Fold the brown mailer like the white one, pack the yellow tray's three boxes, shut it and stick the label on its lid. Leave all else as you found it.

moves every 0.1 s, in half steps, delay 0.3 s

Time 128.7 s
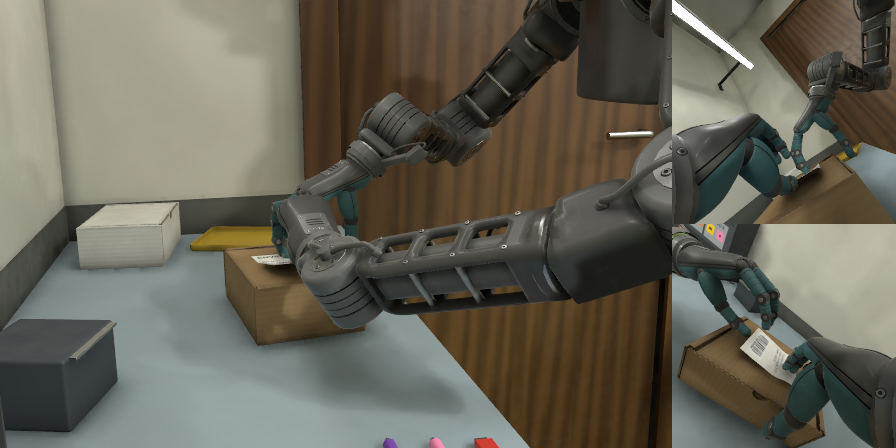C512 R491564512483598495407482468082t515499625i521594625m505598625r487594621e557533607 L489557486474553581517585450026t516474624i521433625m503433625r488432621e570523385

R514514472m501496501 L528452422481500494500
R516514470m502495501 L528450424481502494500
R516514470m502494501 L527454430483502494500
R514516472m503494501 L518472455489500495500
R516516472i501497501
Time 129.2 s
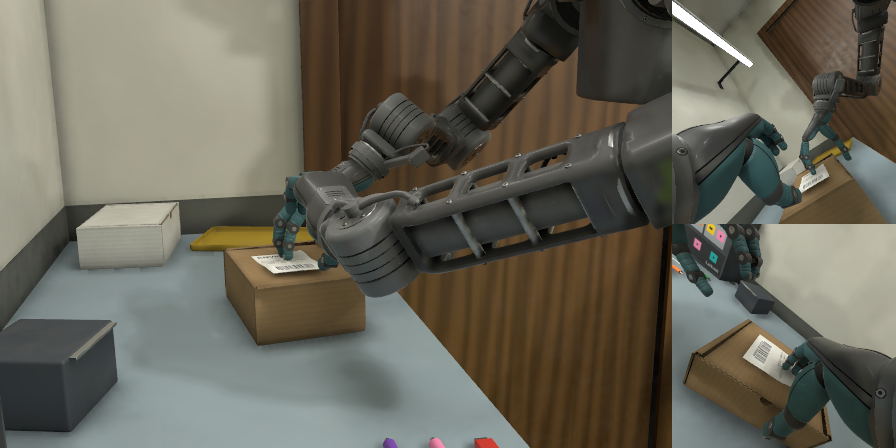C512 R492564508483598495406483470082t515499625i521595625m501597625r487594621e556534603 L495548465475563574520578441059t515490625i521416625m504416625r488415622e578502371

R518516471m503495501
R520516469i501497501m504494501
R518516469i501497500
R514514470i500499500m504494501 L502500498
R514514472i500501500m504494502
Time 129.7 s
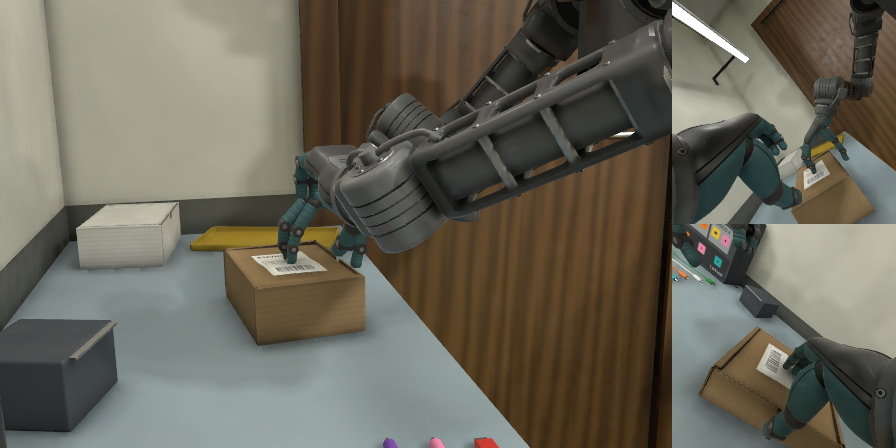C512 R494564502483598495406482470082t515499625i520596625m501596625r487594621e555536597 L499542456478569569522572434060t515491625i521415625m504416625r488415621e581486366

R515514474
R512516482m504495502e492498489
R509512493m504495501
R506490501m503495501
R503466510
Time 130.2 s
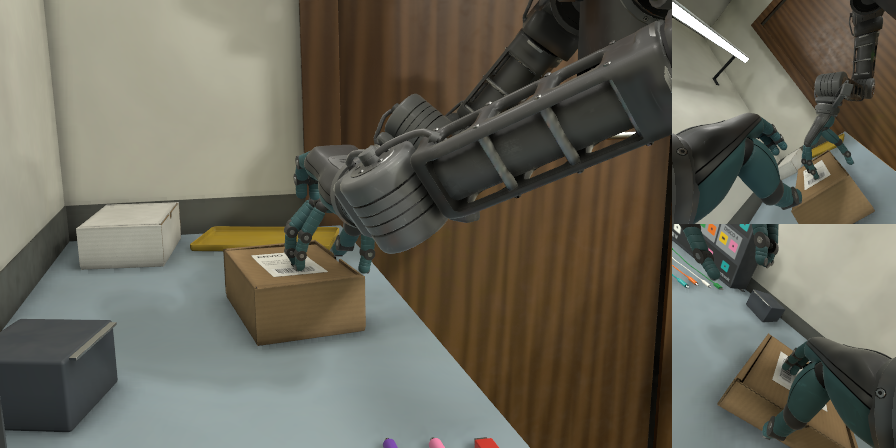C512 R496564495483599495406483470080t515499625i521594626m504594625r487594621e554538591 L499542456478569569522572435060t515491625i521415625m504416625r488415621e581486366

R489448536m499499500
R475448566m498503499
R469454587m497504499
R472458593e506466576
R470460593m499502500
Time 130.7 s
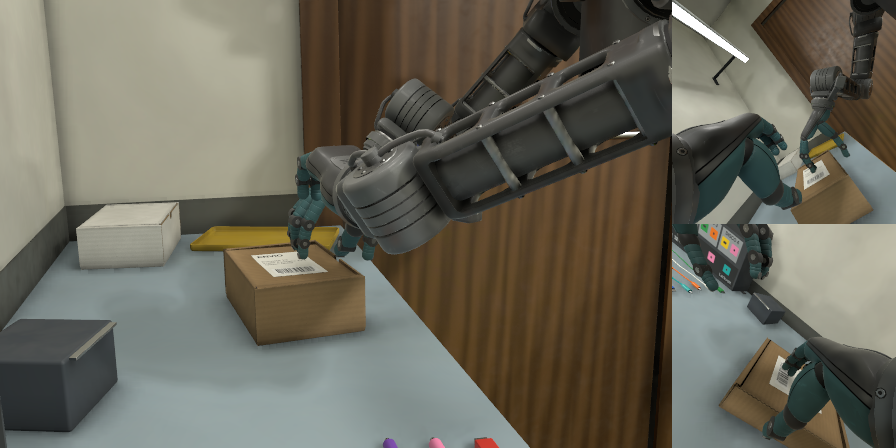C512 R497558496486599495406485469078t515499625i521594626m507590626r487594621e552536592 L499542455478569569522572434060t515491625i521415625m504416625r488415621e581486366

R468460591
R470460591
R473464586
R483478555
R492492519
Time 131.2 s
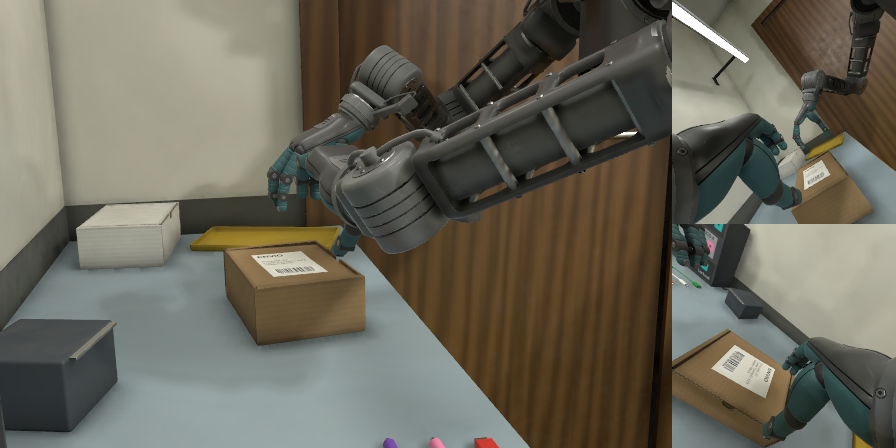C512 R490548518486599495406485469080t515499625i521594626m504594625r487594621e554527611 L499542455478569569522572435060t515491625i521415625m504416625r488415621e581486366

hold
hold
hold
hold
R510518466
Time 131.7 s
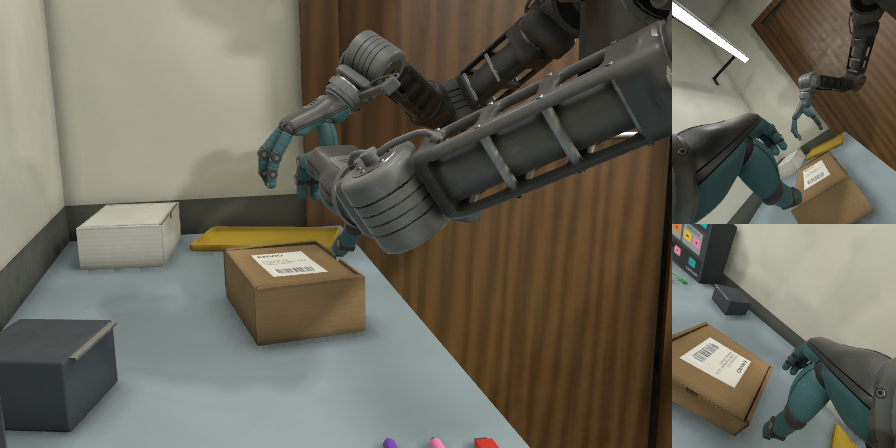C512 R485542532486599496406485468080t515499625i521594626m504594625r487594621e557523619 L499542455478569569522572434060t515491625i521415625m504416625r488415621e581486366

R521534435
R527542416e482532444
R525542418e484528442
R524542420e488530439
R526542420e492532439
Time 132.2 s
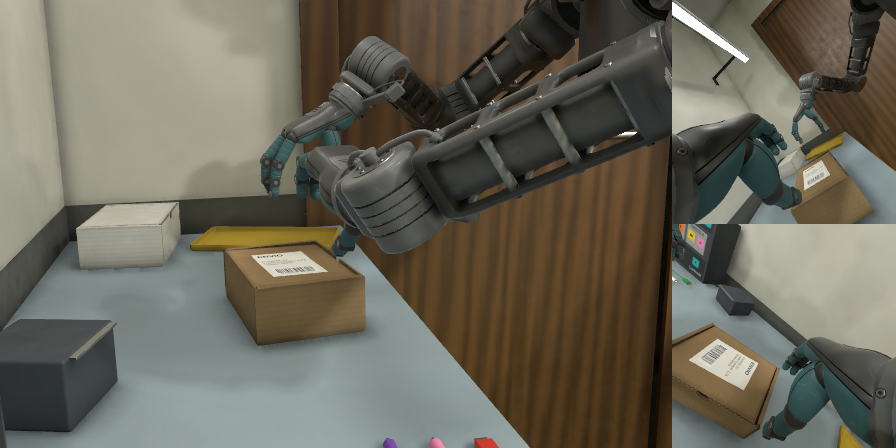C512 R487545526486599496406485469080t515499625i521594626m504594625r487594621e556526614 L499542456478569569522572435060t515491625i521415625m504416625r488415621e581486366

R526542422e494528440
R523544430e497526444
R517546445e502522455
R513544460e506518469
R507534479
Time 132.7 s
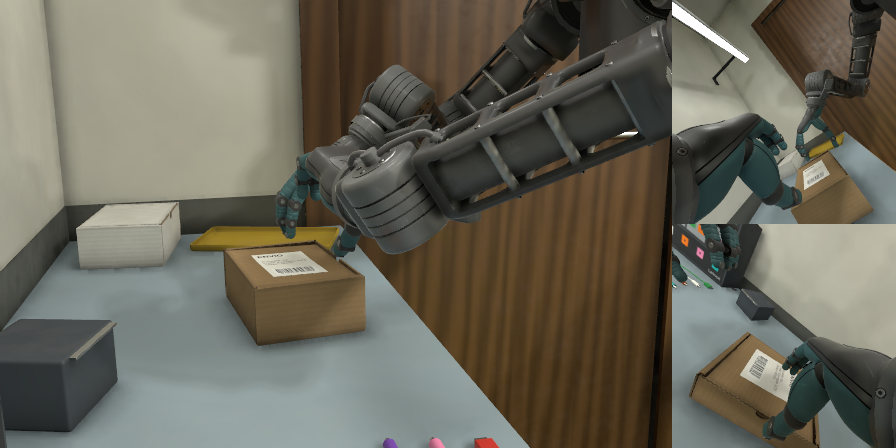C512 R494556504486599496406486469080t515499625i521594626m504594625r487594621e553533599 L499542455478569569522572434060t515491625i521415625m504416625r488415621e581486366

R503526494
R504522499
hold
Rm502501502
hold
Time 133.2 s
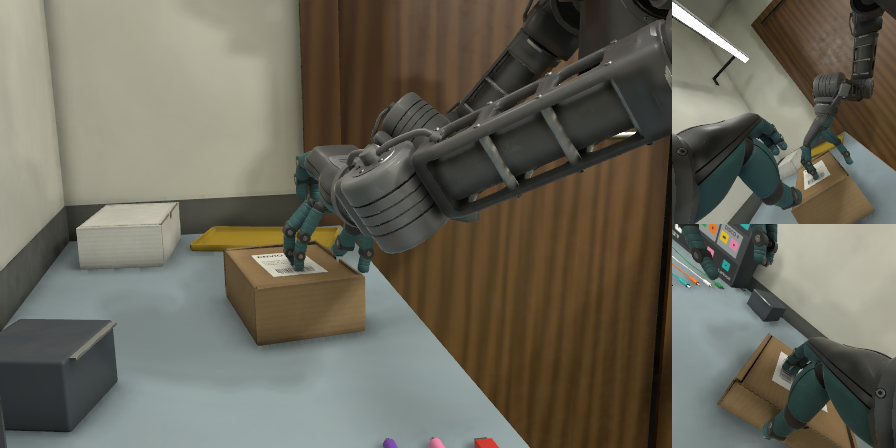C512 R496564495485599495406484469080t515499625i521594626m503594624r487594621e554537591 L499542456478569569522572434060t515491625i521415625m504416625r488415621e581486366

Ri500500499
R501516508
R498512516m502501503
R495512525m502501503
R492512533i500500501
R489514538m499499502
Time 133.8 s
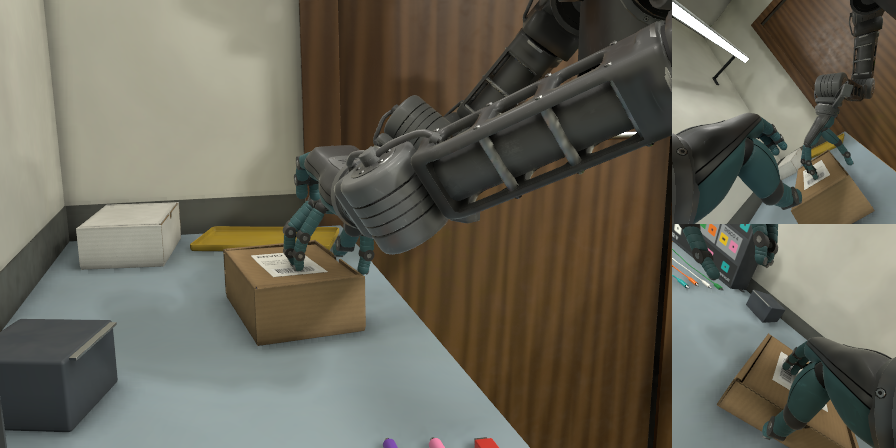C512 R496564495483598495406482470080t515499625i521594625m503594624r487594621e554538592 L499542456478569569522572435060t515491625i521415625m504416625r488415621e581486366

R489514540
R489514540m497496501
R489514540m496495501
R491514540m495494501
R491514540m497494501
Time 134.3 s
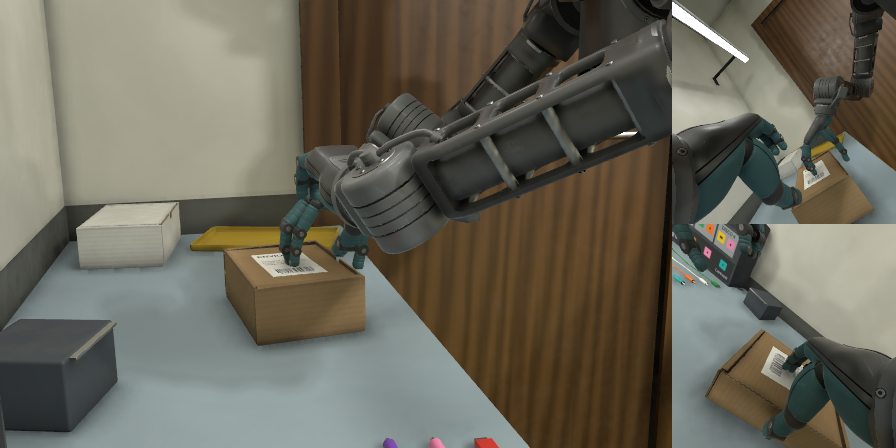C512 R495564500484598494407483468082t515499625i521595626m508598626r487594621e555536597 L499542455478569569522572434060t515491625i521415625m504416625r488415621e581486366

R491514540m496493501
R491514542m496492501e503486526
R491514540m496492501
R493514537m497492500
R498514527
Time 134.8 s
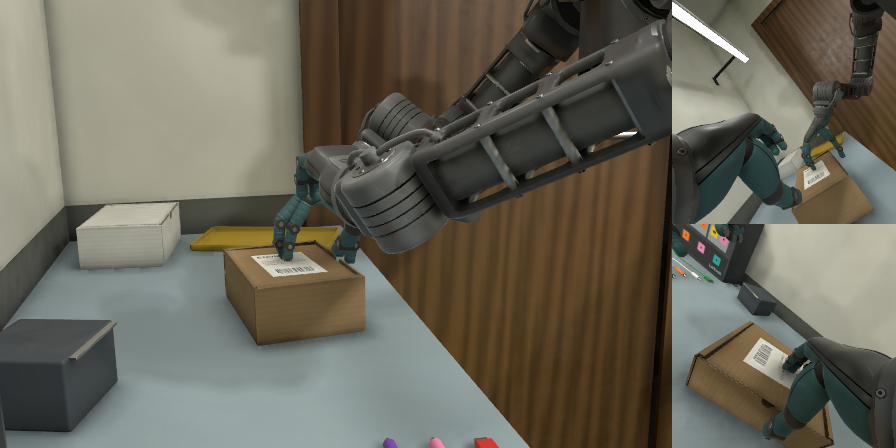C512 R491564509484598494407483468082t515499625i521594626m506597626r487594621e557534604 L499542455478569569522572434060t515491625i521415625m504416625r488415621e581486366

R500510516
R502492512m498494501
R500470514
R493446523m500498501
R485436536m502504500
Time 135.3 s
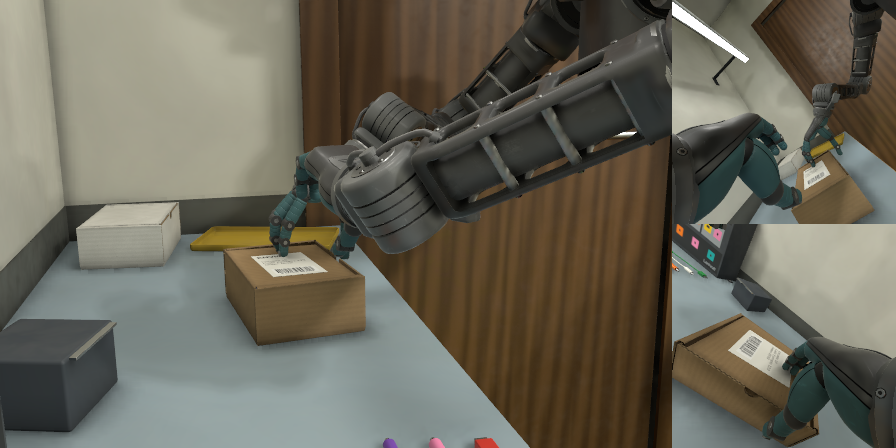C512 R490564514484599494407483468080t515499625i521594626m503594625r487594621e558532608 L499542455478569569522572434060t515491625i521415625m504416625r488415621e581486366

R483436551m502505500
R482438559
R480438561e498458545
R479442557
R487464538
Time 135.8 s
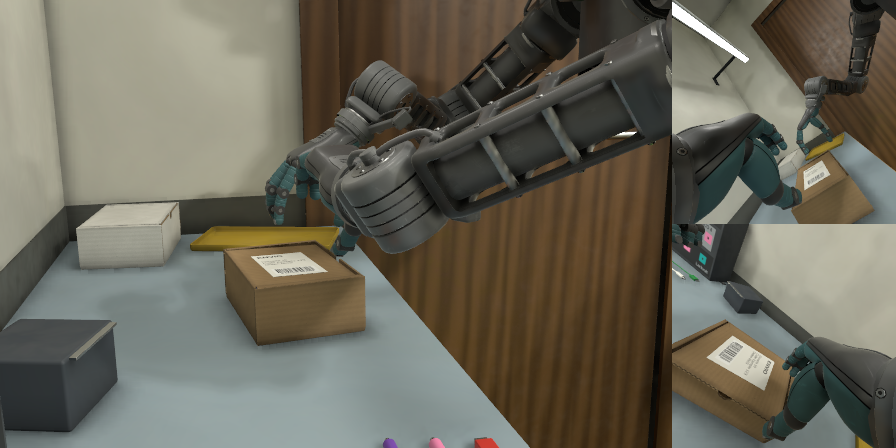C512 R488551522486599496406485469079t515499625i521594626m504592626r487594621e556527613 L499542455478569569522572434060t515491625i521415625m504416625r488415621e581486366

hold
hold
hold
R500500500
hold
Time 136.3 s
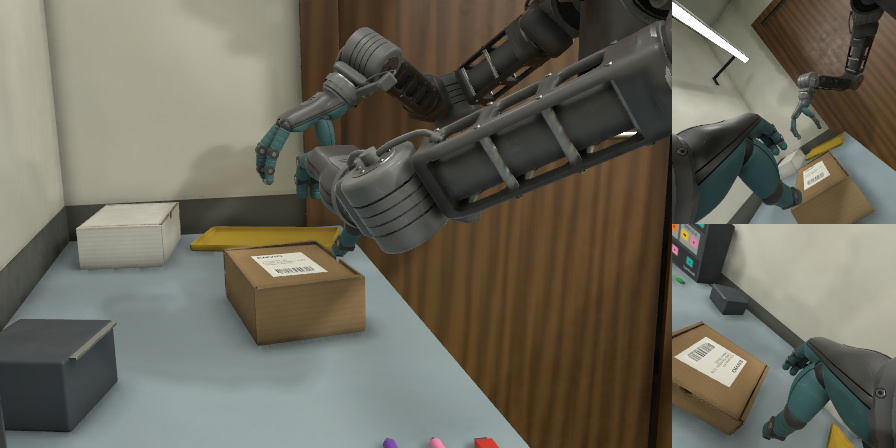C512 R484540534486599496406485468080t515499625i521594626m504594626r487594621e556520621 L499542456478569569522572435060t515491625i521415625m504416625r488415621e581486366

hold
hold
hold
hold
hold
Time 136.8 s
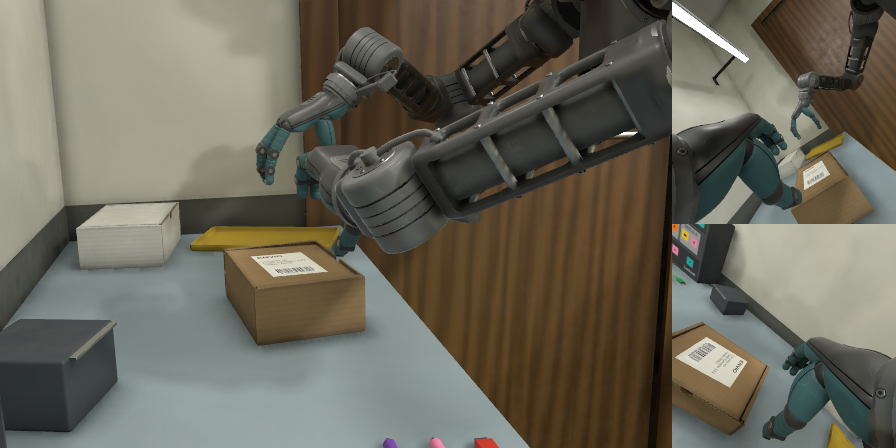C512 R484540534486599496406485468080t515499625i521594626m504594626r487594621e556520621 L499542455478569569522572434060t515491625i521415625m504416625r488415621e581486366

hold
hold
hold
hold
hold
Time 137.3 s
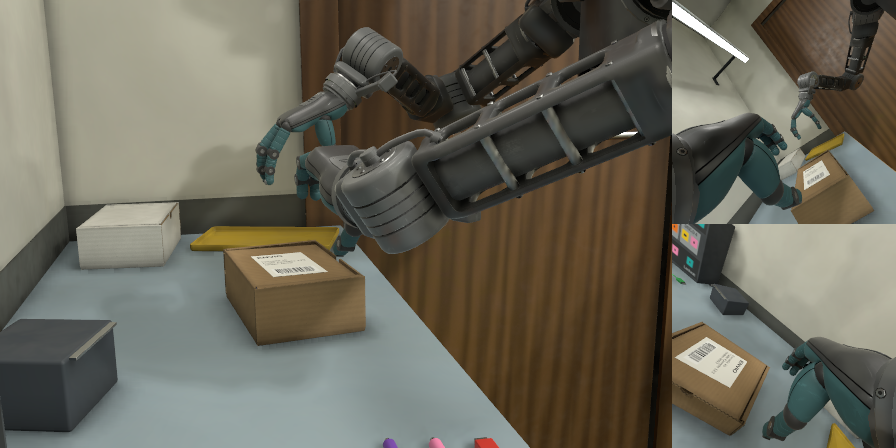C512 R484540534486599496406485468080t515499625i521594626m504594626r487594621e556520621 L499542455478569569522572434060t515491625i521415625m504416625r488415621e581486366

done
